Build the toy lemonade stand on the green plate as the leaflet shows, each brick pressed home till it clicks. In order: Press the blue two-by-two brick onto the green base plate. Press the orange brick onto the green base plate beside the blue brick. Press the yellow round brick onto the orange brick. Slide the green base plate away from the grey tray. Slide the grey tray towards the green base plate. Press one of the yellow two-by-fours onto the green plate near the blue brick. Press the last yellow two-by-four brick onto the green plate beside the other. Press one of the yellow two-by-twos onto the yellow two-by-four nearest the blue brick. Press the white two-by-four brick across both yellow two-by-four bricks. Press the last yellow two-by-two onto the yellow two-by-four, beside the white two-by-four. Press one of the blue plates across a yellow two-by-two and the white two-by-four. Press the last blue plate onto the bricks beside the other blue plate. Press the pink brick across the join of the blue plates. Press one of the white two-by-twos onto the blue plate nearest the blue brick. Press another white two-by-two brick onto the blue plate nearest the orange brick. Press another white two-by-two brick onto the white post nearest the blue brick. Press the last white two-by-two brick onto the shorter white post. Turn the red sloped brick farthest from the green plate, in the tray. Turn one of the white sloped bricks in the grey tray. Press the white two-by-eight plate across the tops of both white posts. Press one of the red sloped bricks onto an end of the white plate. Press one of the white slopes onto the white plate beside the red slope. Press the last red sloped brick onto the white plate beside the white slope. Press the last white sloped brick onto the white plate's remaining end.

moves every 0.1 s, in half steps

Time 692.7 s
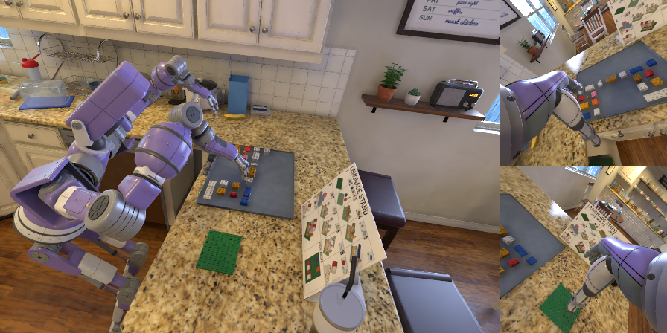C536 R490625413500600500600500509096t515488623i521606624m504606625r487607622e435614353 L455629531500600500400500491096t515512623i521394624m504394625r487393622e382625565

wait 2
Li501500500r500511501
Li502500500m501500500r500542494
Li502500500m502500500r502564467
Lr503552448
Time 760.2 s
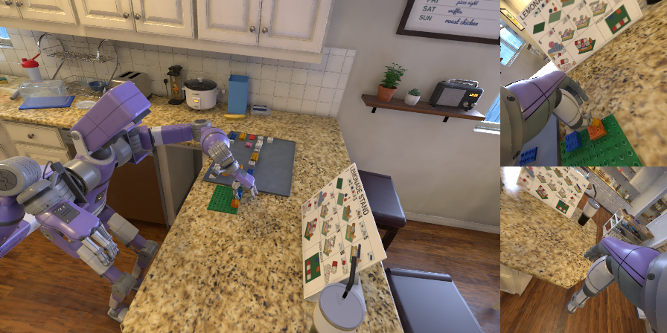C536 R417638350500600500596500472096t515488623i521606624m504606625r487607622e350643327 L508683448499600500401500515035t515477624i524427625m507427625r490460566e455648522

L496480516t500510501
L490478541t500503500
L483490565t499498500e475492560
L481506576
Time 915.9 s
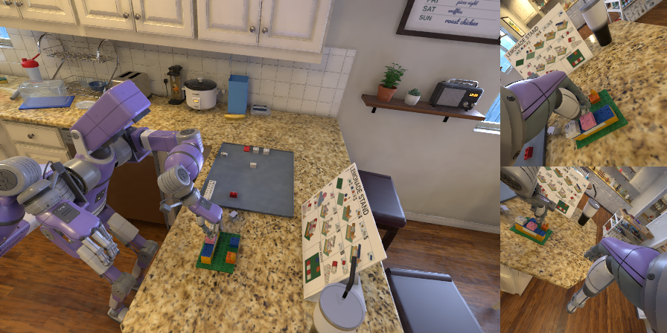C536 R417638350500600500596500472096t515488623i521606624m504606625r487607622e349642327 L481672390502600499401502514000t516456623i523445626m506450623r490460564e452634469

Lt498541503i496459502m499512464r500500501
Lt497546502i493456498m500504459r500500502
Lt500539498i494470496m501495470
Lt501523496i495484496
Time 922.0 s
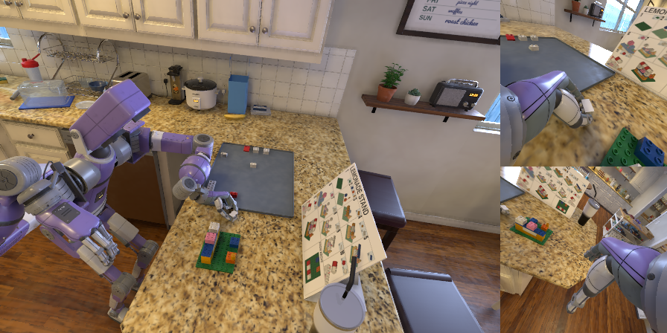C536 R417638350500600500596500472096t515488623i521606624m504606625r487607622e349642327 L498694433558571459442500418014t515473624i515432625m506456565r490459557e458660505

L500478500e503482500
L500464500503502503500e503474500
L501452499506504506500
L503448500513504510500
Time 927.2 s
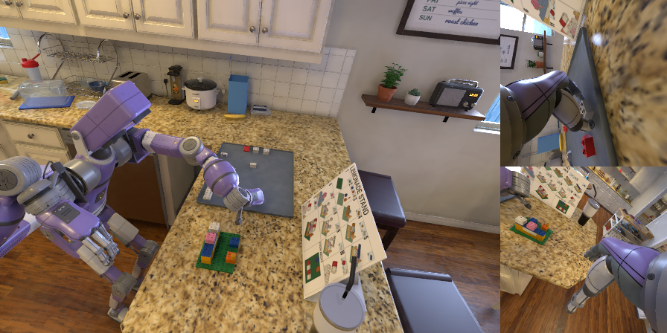C536 R417638350500600500596500472096t515488623i521606624m504606625r487607622e350643327 L515694456476571567406500466030t515485624i515422626m506457574r490460566e455645471

L500468489496500499500
L494462497490500496500
L493464504480500492500
L493472507470500490500
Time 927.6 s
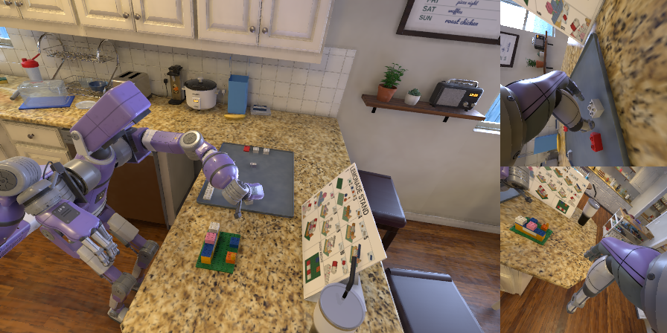C536 R417638349500600500596500473096t515488623i521606624m504606625r487607622e350643327 L514686454479577561406500467030t515485624i515422626m506457574r490460566e455639476

L492478509466500489500
L492480509465498487500
L492478509463498489500e500474579
L492482511466500489500
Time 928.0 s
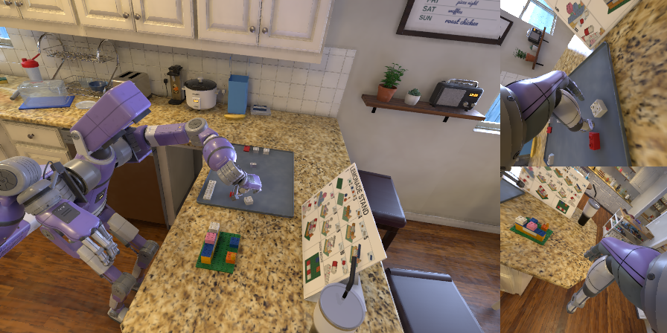C536 R417638350500600500596500473096t515488623i521606624m504606625r487607622e349642327 L512682455486591538406500466030t515485624i515422626m506457574r490460566e457633493

L492482511465500487500
L492484511463500489500
L492482511463500489500
L490484513465500487500
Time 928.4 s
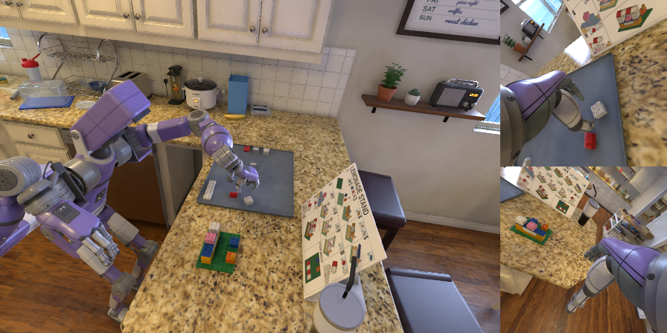C536 R417638350500600500596500472096t515488623i521606624m504606625r487607622e349642327 L511679457496599512406500467030t515485624i515422626m506457574r490460566e455632511

L493488510473500490500
hold
hold
hold
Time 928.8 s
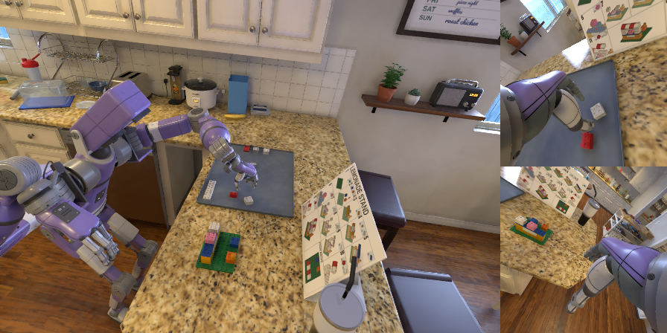C536 R417638350500600500596500472096t515488623i521606624m504606625r487607622e349642327 L510677457500600500406500467030t515485624i515422626m506457574r490460566e454633518

L500500500
hold
Lt500503500i501496500m500500504
Lt500511501i503487501m499495522
Lt500520500i506478500m499472543
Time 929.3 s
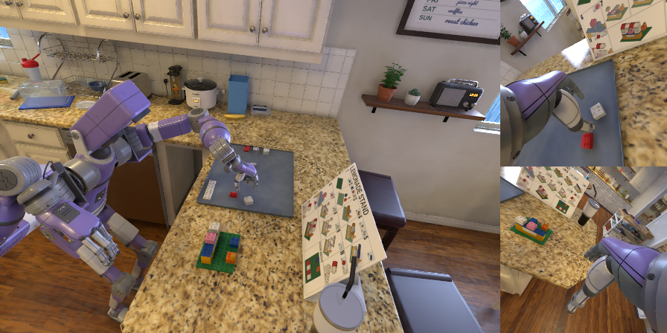C536 R417638350500600500596500472096t515488623i521606624m504606625r487607622e349642327 L510677457500600500406500467036t515488625i516417626m506457581r490460566e454633518

Lt500523498i507480499m500448544
Lt500517498i506488499m501448528
Li504493498m502462508
Lm501482500
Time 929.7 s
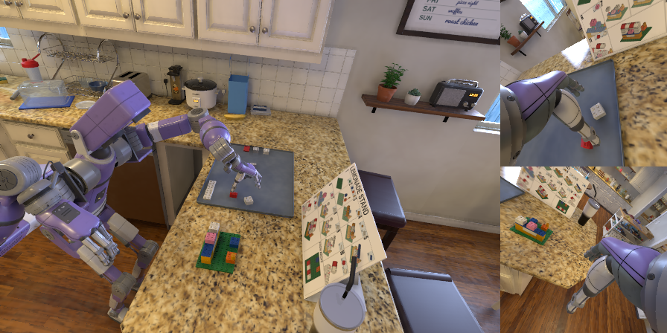C536 R417638350500600500596500472096t515488623i521606624m504606625r487607622e349642327 L510677458500600500406500467096t515512623i523397625m506401626r490460566e454633518

hold
Lt500494501i500501500m500503500
L500506500500498500500t500488501i500505500m500510500
L500512503t500485501i500508499m500512500
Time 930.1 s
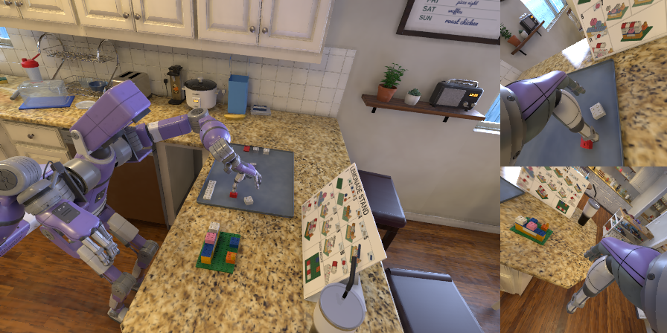C536 R417638350500600500596500472096t515488623i521606624m504606625r487607622e349642327 L510678458500600500406500466085t515503624i523404627m506401625r490460566e454633518

L500510503499498499500t500487500m500512500
Lt500488500i500503498m500512500
L500502500t500487500i500506499m500512500
Lt500487500i500511500m500512500
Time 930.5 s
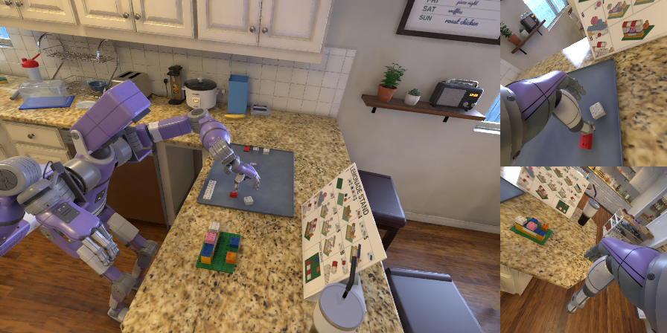C536 R417638350500600500596500472096t515488623i521606624m504606625r487607622e349642327 L510679458501600500406500465059t515487624i523411625m506416625r490460566e454634518

Li500512500m500512500
Lt500498500i500512500m500505500
L503502500t500498500i500505500m500504500
L513516499501500501500i500505500
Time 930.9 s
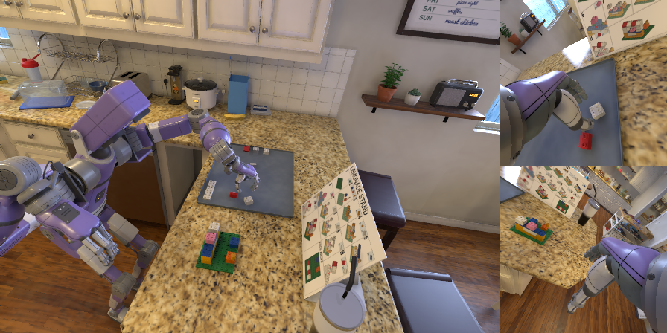C536 R417638350500600500596500472096t515488623i521606624m504606625r487607622e349642327 L511679458501600500406500465043t515482624i523424625m506425625r490460566e454634518

L523532497t500498500i500501500m500503500e504508490
L520546497i500502500m500501500
L513552499t500496500i500502500m500502500
L506546500499500501500t501500500i500501500m500499500
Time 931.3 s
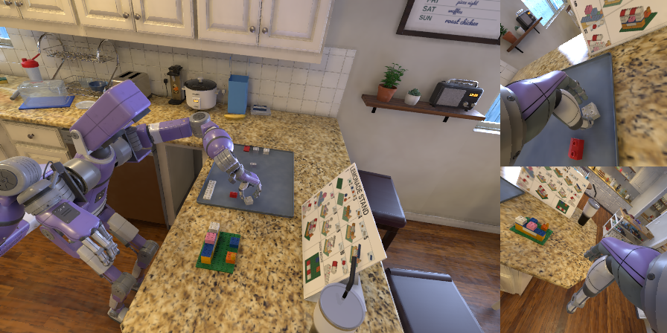C536 R417638350500600500596500472096t515488623i521606624m504606625r487607622e349642327 L514688457500600500406500465039t515480624i523426625m506427625r490460566e456638516

L501532501t500501500
L500518500m500499500
hold
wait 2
Lt500494500i500505500m500505500
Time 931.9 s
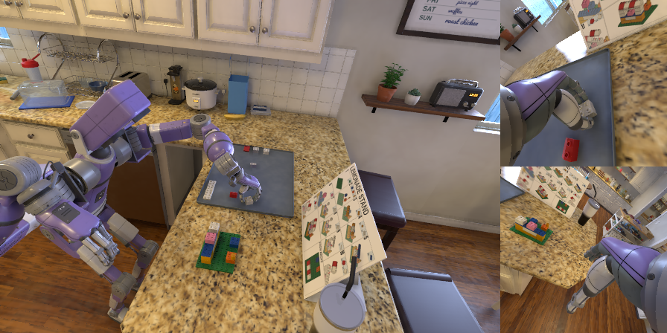C536 R417638350500600500596500472096t515488623i521606624m504606625r487607622e349642327 L514693457499600500406499465040t515481624i523426625m506426625r490460566e456640516

hold
Li500505500m500505500
Lt500495500i500505500m500505500
Lt500501500i500505500m500505500
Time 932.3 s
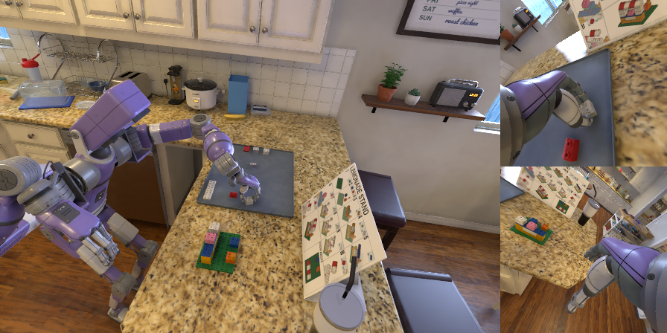C536 R417638350500600500596500472096t515488623i521606624m504606625r487607622e349642327 L514693457499600500406499465029t515476625i524432626m506432626r490460566e456640516

Lt500493498i500503499m500503499
Lt502478493i499509497m499509496r500500498
Lt504463486i498514495m499514494r500500497
Lt505461484i498518494m499517492
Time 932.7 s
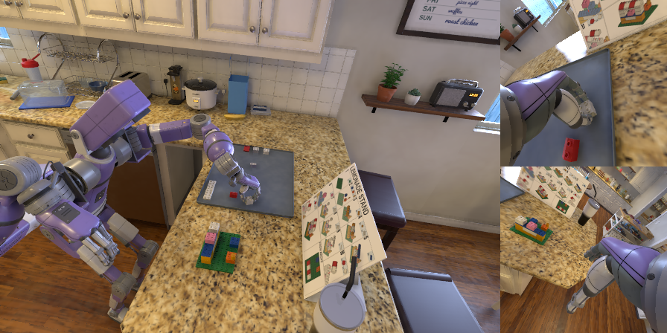C536 R417638350500600500596500472096t515488623i521606624m504606625r487607622e349642327 L514693457499600500406499465026t515473624i523433625m506433625r490460564e456640516

Li498519494m500518492r500500497
Lt504463484r500500497
Lm499518492
Lr500500497
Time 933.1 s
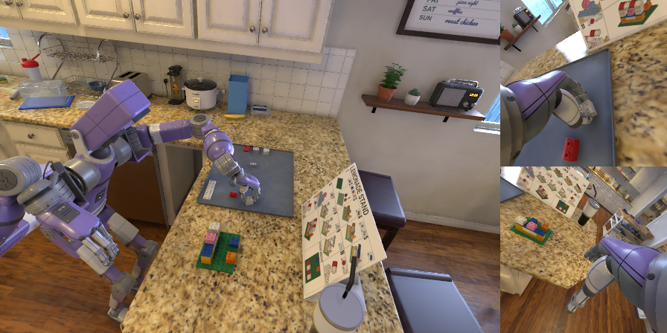C536 R417638350500600500596500472096t515488623i521606624m504606625r487607622e349642327 L514693457499600500406499465025t515473624i524433625m507433625r490460561e456640516

hold
L500492500r500499497
L500478500
L496460493500502500500
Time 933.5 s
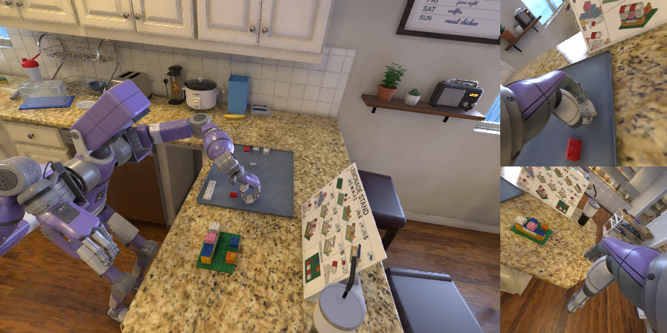C536 R417638350500600500596500472096t515488623i521606624m504606625r487607622e349642327 L514690457499600500406499465025t515473624i524433625m506433625r490459557e456639516

L490444482500504500500i497520493r500499499e497470489
L480442460501508499500e498466476
L469450435501514499500e501470462
L461458417500518500500r500499499e503476452
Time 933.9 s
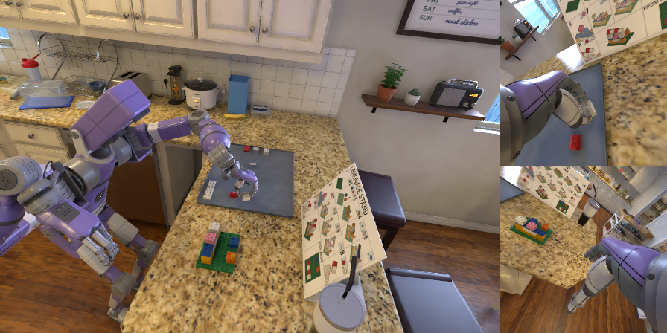C536 R417638350500600500596500472096t515488623i521606624m504606625r487607622e349642327 L509678447500600500404500473025t515473624i523433625m506433625r490458557e456633511

L459466411500518500500e503482446
L457472407500516500500e501484439
L456478408499516499500e500486438
L454486404499518499500e497488435
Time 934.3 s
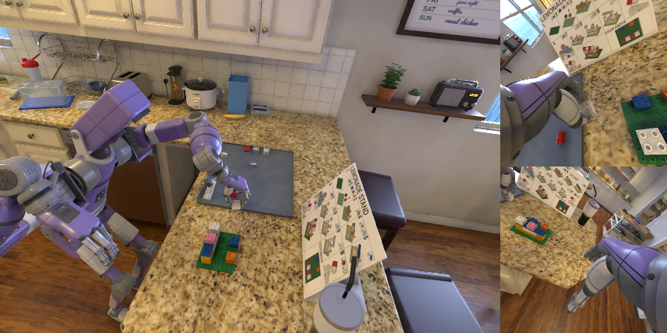C536 R417638350500600500596500472096t515488623i521606624m504606625r487607622e349642327 L499672426501600500401501486025t515473624i523433625m506433625r490457556e456629498

L454494404500518500500e494490429
L456496405500518500500e491494432
L453498405499518499500e488496432
L456500408499516499500
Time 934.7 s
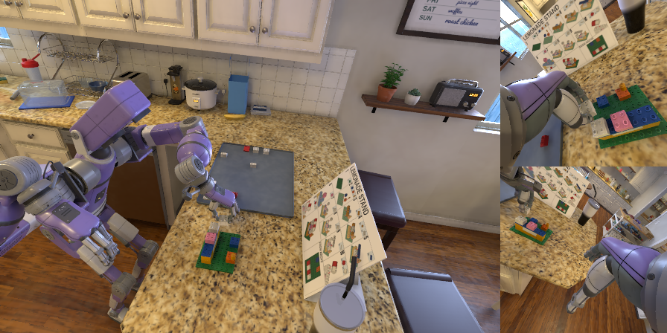C536 R417638350500600500596500472096t515488623i521606624m504606625r487607622e349642327 L489671405501600500400501499025t515473624i523433625m506433625r490457556e454627482

L457500410499516499500
L460502418499514499500
L466502429499514499500
L474504446500512500500
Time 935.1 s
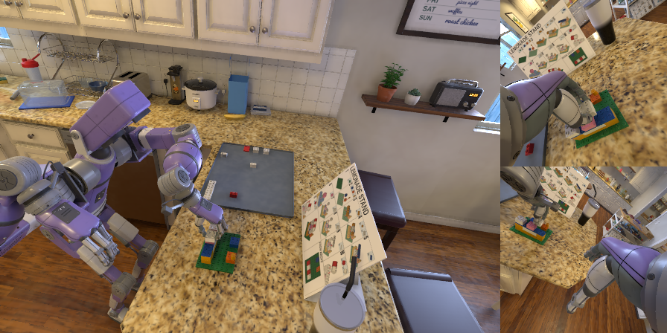C536 R417638349500600500596500472096t515488623i521606624m504606625r487607622e349642327 L481672388502600500401502510025t515473624i523433625m506433625r490457556e450629468

L481510459500508500500
L487510473499504499500e490498482
Le496496496
L499500499
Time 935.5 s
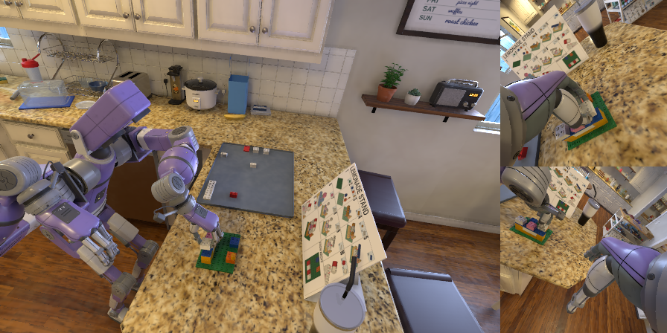C536 R417638350500600500596500472096t515488623i521606624m504606625r487607622e349642327 L479673384502600499401502513025t515473624i523433625m506433625r490457556e448629463

hold
hold
L503506500499502501500
L504514501497504503500
L503524500497502503500
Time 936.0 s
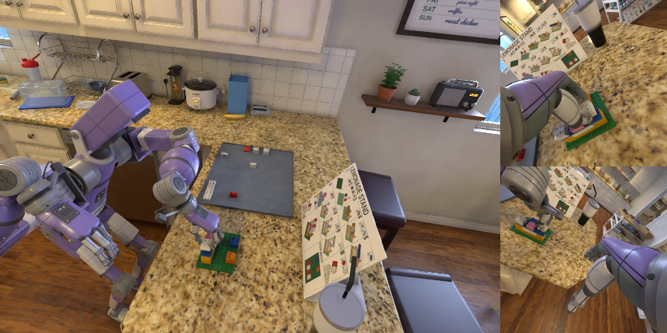C536 R417638350500600500596500472096t515488623i521606624m504606625r487607622e349642327 L479675384501600498401501514025t515473624i523433625m506433625r490457556e449630464

L501530501
L500526500
L500514500
L500508500
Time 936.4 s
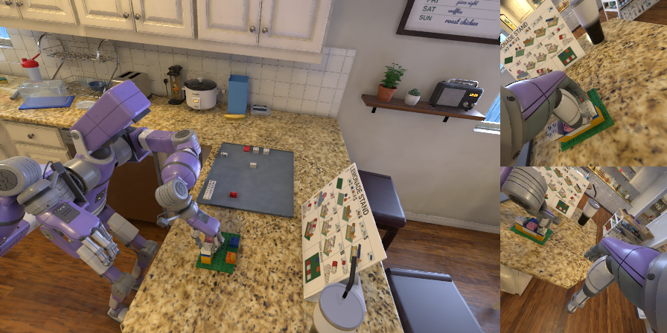C536 R417638350500600500596500472096t515488623i521606624m504606625r487607622e349642327 L479680384500600498401501514025t515473624i523433625m506433625r490457556e450633464

L500506500
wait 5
L500504500
hold
L501504501
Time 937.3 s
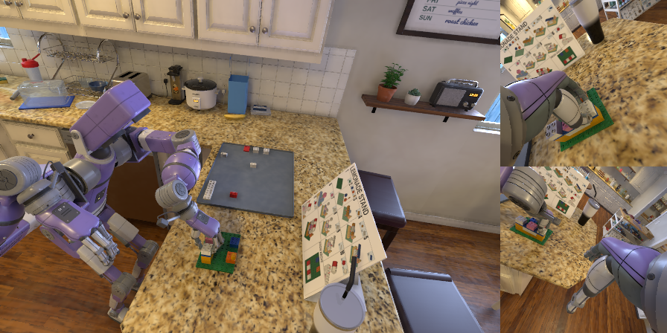C536 R417638350500600500596500472096t515488623i521606624m504606625r487607622e349642327 L479680384500600497401501514025t515473624i523433625m506433625r490457556e450633464

Le504514501
L503506500
L501510499
L500514500
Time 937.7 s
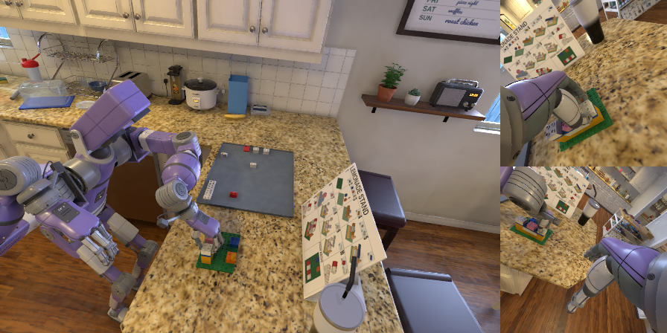C536 R417638350500600500596500472096t515488623i521606624m504606625r487607622e349642327 L479681384501600497401501514025t515473624i523433625m506433625r490457556e450635464

L501518501
L501522501501502501500
L500522500
L500526500
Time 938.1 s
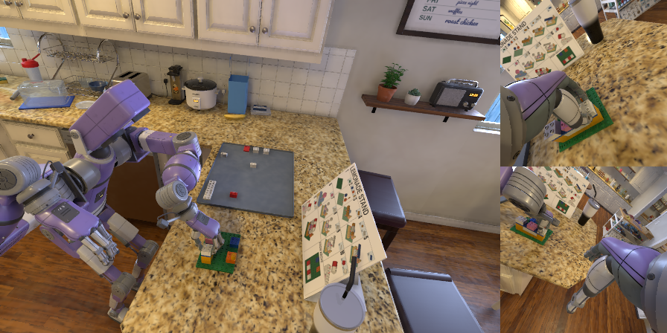C536 R417638350500600500596500472096t515488623i521606624m504606625r487607622e349642327 L479681384501600497401501515025t515473624i523433625m506433624r490457556e450636465

hold
hold
L500514500t503471489i498515496m500513495
L500506500t501490498i500505499m500505499
L500502500t500501500i500499500m499500500
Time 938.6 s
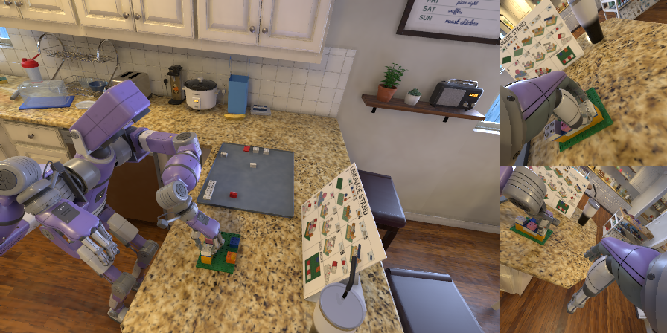C536 R417638350500600500596500472096t515488623i521606624m504606625r487607622e349642327 L479681384500600497401501515025t515473624i523433625m506433624r490457556e450636464

L500500500t500501500i500499500m500499500
L500498500t500501500i500498500m500498500
L500494500t500501500i500498500m500498500
L500484500t500506500i500495500m500495500r500501502
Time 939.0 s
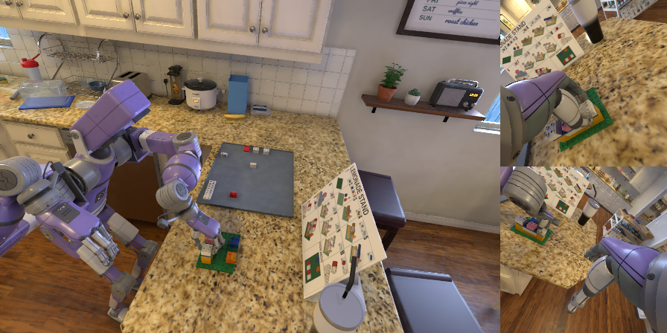C536 R417638350500600500596500472096t515488623i521606624m504606625r487607622e349642327 L479681384500600498401500515031t515476624i523430625m506430625r490457556e450636464

L501470501t500507500i500495500m500494500r500501505
L503462508t500505500i500497500m500497500r500501505
L507458521t500501500r500501506
L514468548r500501505
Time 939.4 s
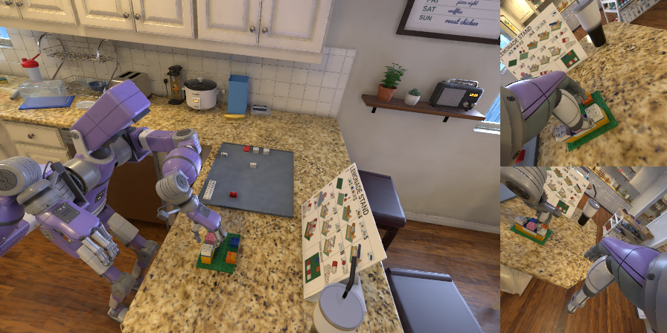C536 R417638349500600500596500472096t515488623i521606624m504606625r487607622e349642327 L480673386500600498401500515041t515482624i523425625m506426625r490459561e450632466

L523480573m501500500r500501504
L529494593500498500500e524492589
L532502602501498501500
L532504602r500500501
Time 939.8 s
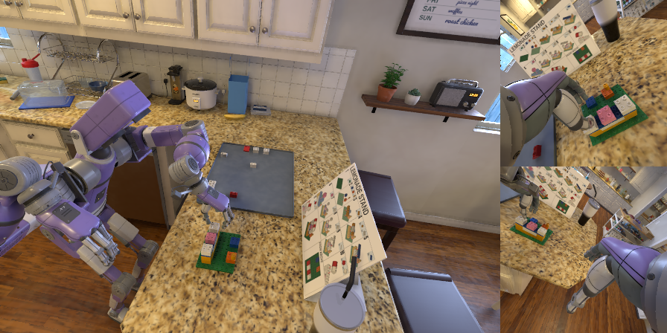C536 R417638350500600500596500473096t515488623i521606624m504606625r487607622e349642327 L486671405500600498401501514040t515481624i523425625m507426625r490460565e455631485

L532504602
L533506603
L532506602e496508592
L530506600e489502588
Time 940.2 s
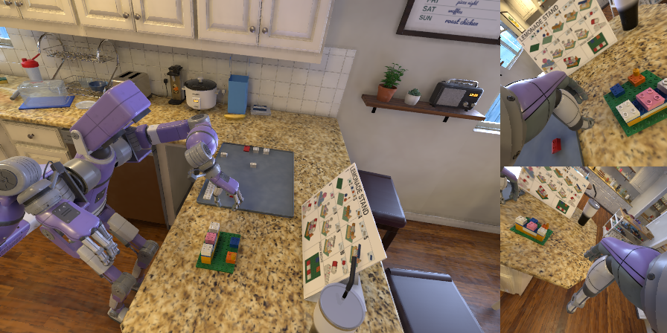C536 R417638350500600500596500473096t515488623i521606624m504606625r487607622e349642327 L493672427500600498401500514040t515481624i523425625m507426625r490460566e456634506

L532504605503498500500
L532506602
L532506602
L532506602
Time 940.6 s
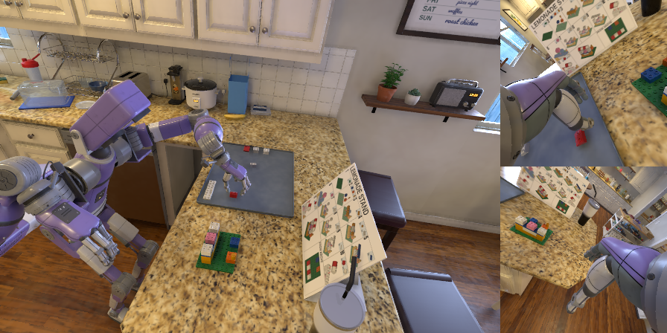C536 R417638350500600500596500472096t515488623i521606624m504606625r487607622e349642327 L500673450500600499401500514040t515481624i523425625m507426625r490460566e452637525

L532504602e468512572
L533504603e465508567
L530504600501498501500
L532506605
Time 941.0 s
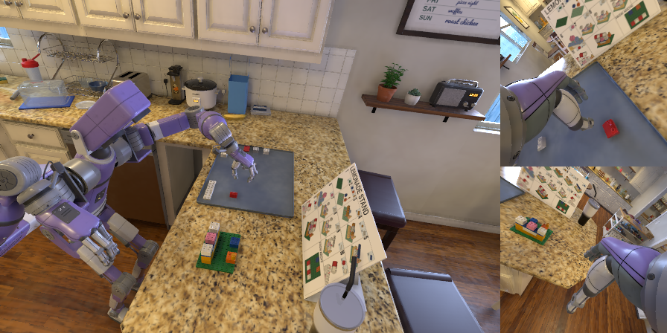C536 R417638350500600500596500472096t515488623i521606624m504606625r487607622e349642327 L507674472500600499401500513040t515481624i523425625m507426625r490460566e445640540

L533506603
L532506602
L533506603e469510537
L532504602e470508533
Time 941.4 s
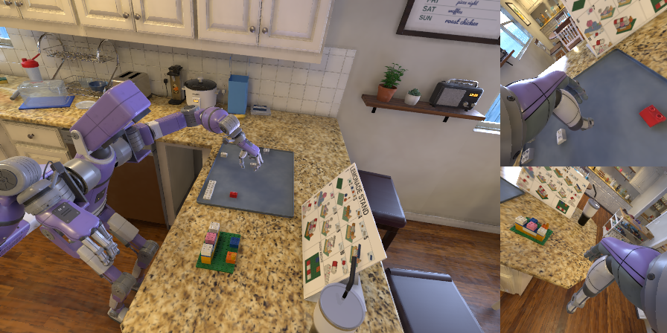C536 R417638350500600500596500472096t515488623i521606624m504606625r487607622e349642327 L514675495499600500401499513040t515481624i523425625m507426625r490460566e438643550

L532504605e472506528
L532506602
L533506603503498500500
L530506600
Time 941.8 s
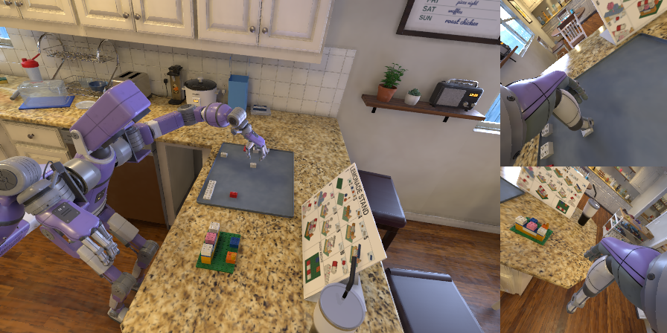C536 R417638350500600500596500472096t515488623i521606624m504606625r487607622e349642327 L521677518499600500401499512040t515481624i523425625m507426625r490460566e433645555

L530504600
L532506602
L532506605
L530506600e515494484
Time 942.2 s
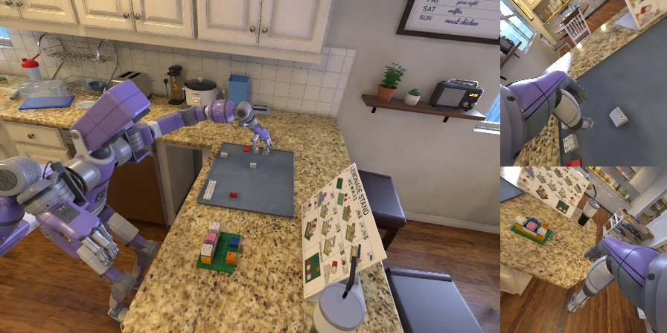C536 R417638350500600500596500472096t515488623i521606624m504606625r487607622e349642327 L528678540499600500401499512040t515481624i523425625m507426625r490460566e433646555

L530504592e523490474
L526502579
L522502569503498500500
L517502554
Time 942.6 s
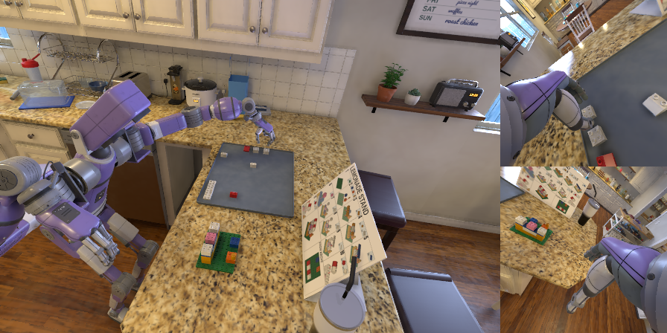C536 R417638350500600500596500472096t515488623i521606624m504606625r487607622e349642327 L534678559499600500401499512040t515481624i523425625m507426625r490460566e440644547

L513502538
L507502521
L503500506
hold
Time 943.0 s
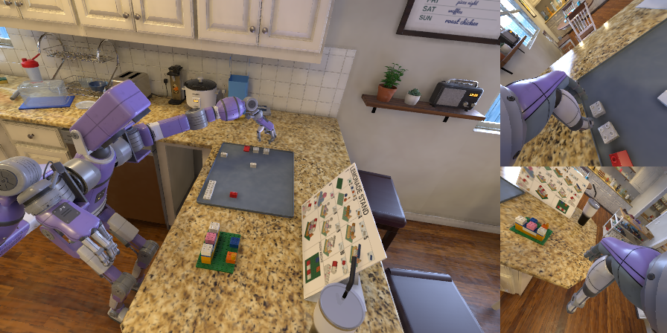C536 R417638349500600500596500472096t515488623i521606624m504606625r487607622e349642327 L535679564499600501401499512040t515481624i523425625m507426625r490460566e446642539

hold
L510514493500502497500t500499500e522498463
L514520489e528498449
L507512490e514498472
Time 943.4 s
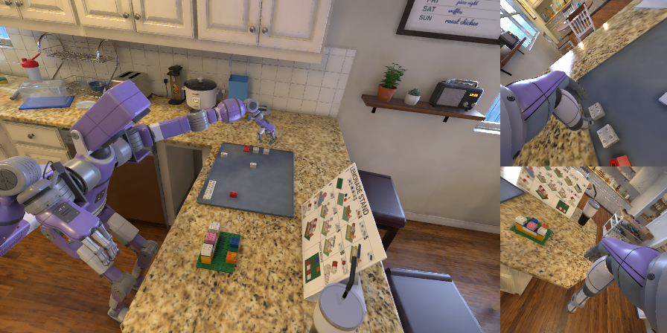C536 R417638350500600500596500472096t515488623i521606624m504606625r487607622e349642327 L537681563500600501401500513040t515481624i523425625m507426625r490460566e450641533

hold
L499502501
hold
L501500499
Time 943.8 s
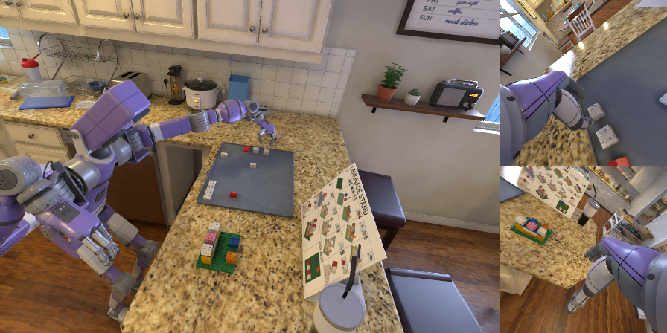C536 R417638350500600500596500472096t515488623i521606624m504606625r487607622e349642327 L537682563500600501401500512040t515480624i523425625m507426625r490460566e450641531

hold
hold
L501500493 B500500501
L506500483500502500500 B502501505
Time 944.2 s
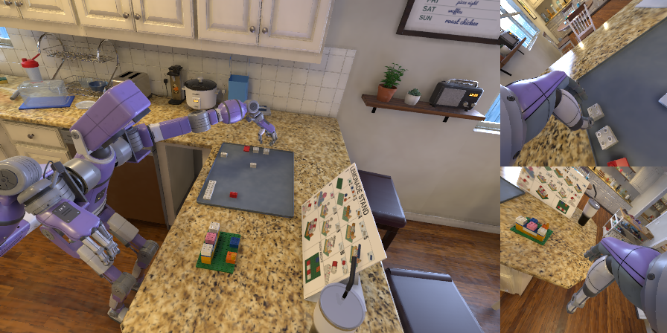C536 R417638350500600500596500473096t515488623i521606624m504606625r487607622e349642327 L537682562500600501401500512040t515480624i523425625m507426625r490460566e451641530

L510500473500504500500 B503501510
L511502472501506501500 B504501513
L508500477 B504501511
L504498487499502501500 B502501506
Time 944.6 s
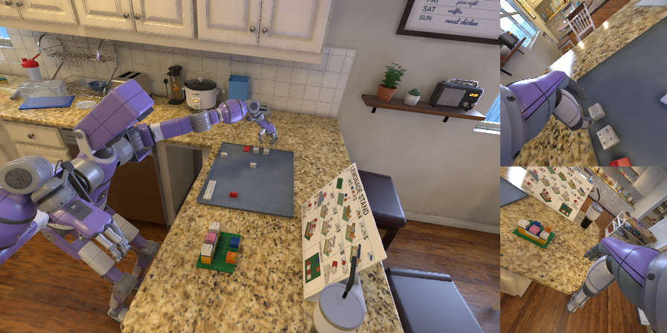C536 R423638352500600500597500476096t515488623i521606624m504606625r487607622e355642327 L538682563500600501401499512040t515480624i523425625m507426625r490460566e452640529

hold
hold
L499500499
hold
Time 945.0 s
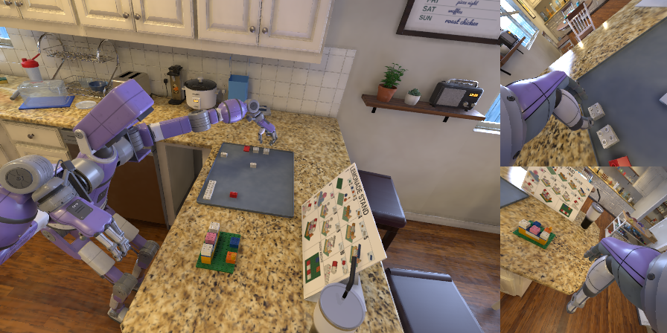C536 R422638352500600500597500476096t515488623i521606624m504606625r487607622e355642327 L537682563499600501401499512040t515480624i523425625m507426625r490460566e451641531

hold
hold
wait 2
L506514494
L511528491499502499500e494524520
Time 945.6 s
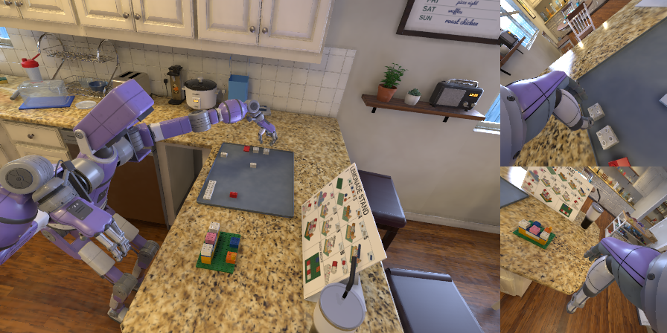C536 R422638352500600500597500476096t515488623i521606624m504606625r487607622e356642327 L538683562499600501401499512040t515480624i523425625m507426625r490460566e451641531

L510540493e482536544
L504542499499502499500e479536544
L501536499
L501526499
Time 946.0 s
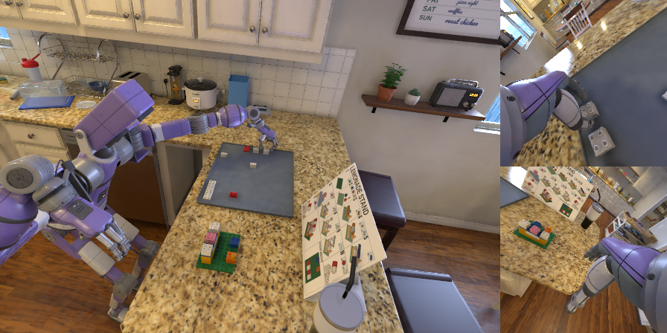C536 R422638352500600500597500476096t515488623i521606624m504606625r487607622e356642327 L539691561500600500401500514040t515480624i523425625m507426625r490460566e448648539

L500514500
hold
hold
hold
Lt500498500i500503500m500502500
